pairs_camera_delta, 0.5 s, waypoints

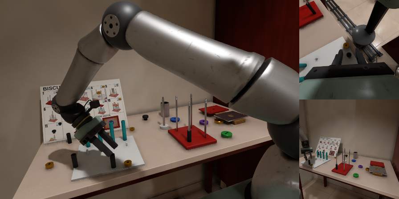R -133 171 603, 71 71 5, -18 25 -95, 40. Base. Camera 387, -6 -97 -24

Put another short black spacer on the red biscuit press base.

position x=+2 y=+30 z=+10 | base forward=+0 left=+0 turn_left=+0.0
